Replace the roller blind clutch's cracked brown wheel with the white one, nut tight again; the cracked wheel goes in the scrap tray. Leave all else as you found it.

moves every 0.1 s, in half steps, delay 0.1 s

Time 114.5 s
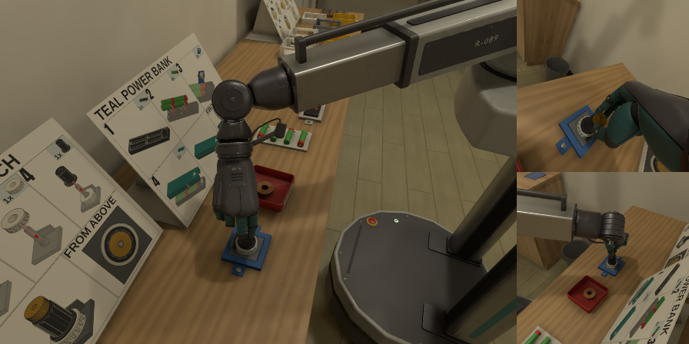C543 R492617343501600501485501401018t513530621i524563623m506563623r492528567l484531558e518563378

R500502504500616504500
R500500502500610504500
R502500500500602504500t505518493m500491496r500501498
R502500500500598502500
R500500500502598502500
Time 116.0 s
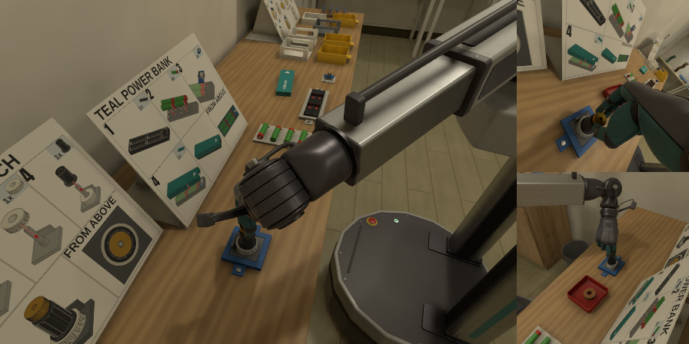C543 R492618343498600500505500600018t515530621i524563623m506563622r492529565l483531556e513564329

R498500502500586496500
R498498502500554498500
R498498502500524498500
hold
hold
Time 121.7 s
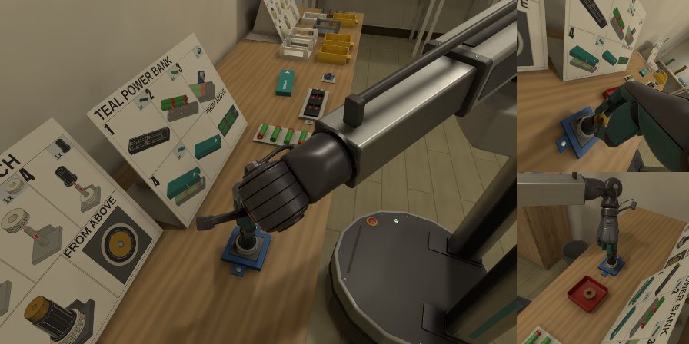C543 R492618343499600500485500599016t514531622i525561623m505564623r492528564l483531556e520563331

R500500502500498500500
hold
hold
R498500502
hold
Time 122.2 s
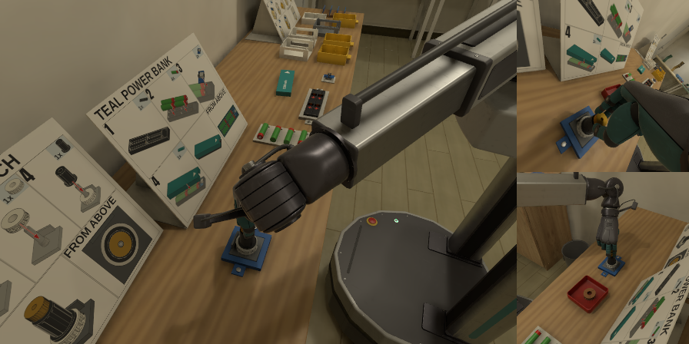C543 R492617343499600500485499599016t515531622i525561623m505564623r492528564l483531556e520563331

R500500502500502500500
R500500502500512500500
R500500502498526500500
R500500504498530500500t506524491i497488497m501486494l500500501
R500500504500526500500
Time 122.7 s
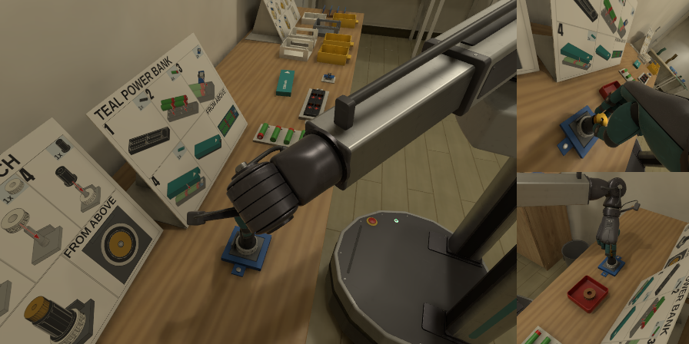C543 R492617343499600500499500600016t514531622i525561623m505564623r492528564l483531556e517563330

R500500502500516498500
R500500502t508525490
hold
R500500502500502500500
hold
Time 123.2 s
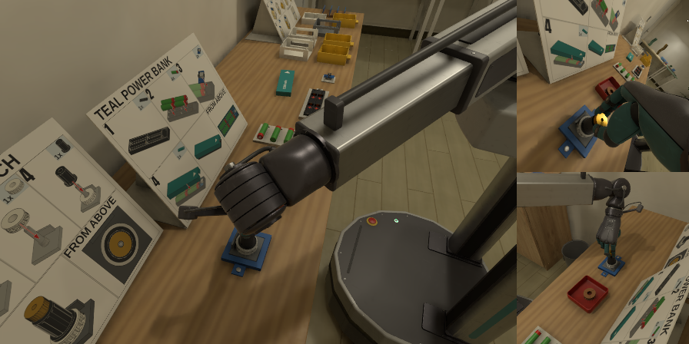C543 R492617343499600500506500600016t514531622i525560622m507565623r492528564l483531556e514563329

hold
R500502502500504500500t507522492i497491498m499488495
R500502502500506500500t503509497i499496499m500495498r500500499
Rt500499500i501500500m500501500r500499500l500499500
R500500502i500501500r499500500l500500499
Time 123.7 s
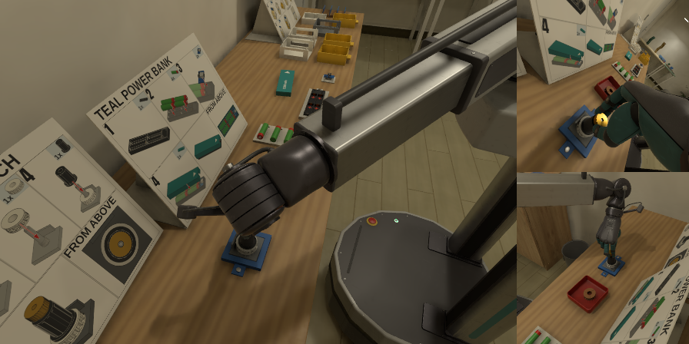C543 R492617343499600501509499600018t513530622i525560622m507566623r492528564l482530556e514564329

R498496502498498500500r500500499l500501500
R498490502498494500500t501500500i499501500m500501500r500501500l500501500
R500478502500490500500t501498500i500502501m500502500
R500462502500490500500t501495499i500507500m500506499r500500503l500500502
R498440504500486500500t501493500i499512500m500508500r500500503l501499506
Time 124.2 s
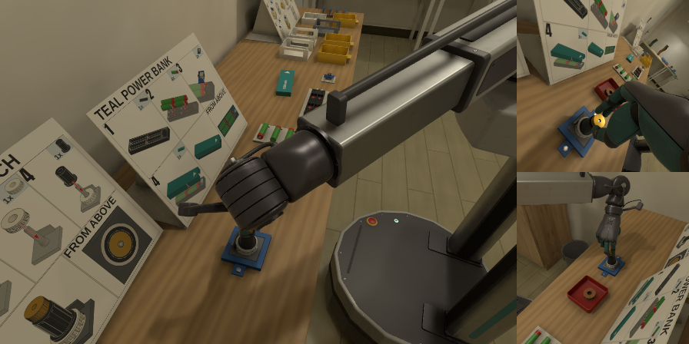C543 R492613342499600500503500600025t514527622i525564623m507569623r492529565l482531556e516560329

R498424504498482498500t501492500i499512500m500510500r500502509l500500510
R500426502498482498500t501491500i499511499m500510500r500502508l500500505
R500436502500486500500t500490500i500509499m500510500r500501506l500502508
R498456502500492500500t500493500m500506500r500501504l500502506
R498474502500496500500m500502500r500501503
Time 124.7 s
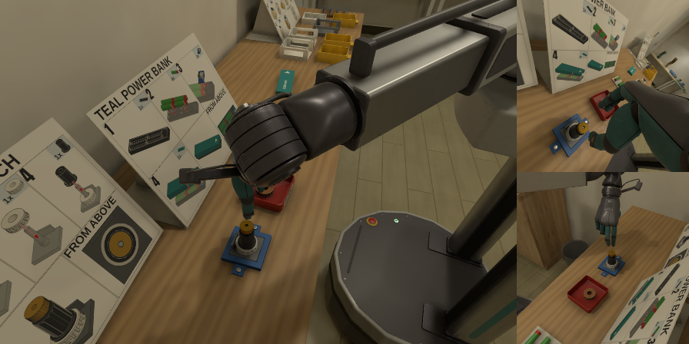C543 R492596343500600499490501599054t515513622i524581623m507584623r492530576l482532568e519545331

R498486502500498500500m500499500
hold
Rl500500501
hold
hold
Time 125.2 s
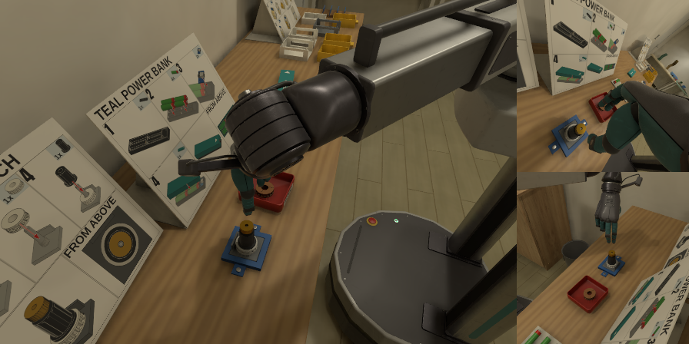C543 R492595342500600500489500599055t515512622i524582623m507583623r492531578l482532570e519544331

hold
hold
hold
hold
hold
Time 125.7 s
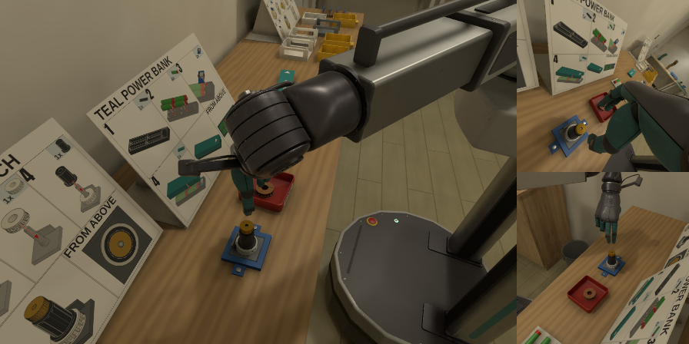C543 R492595342500600500489500599055t515512622i524582623m507583623r492531578l482532570e519544331

done
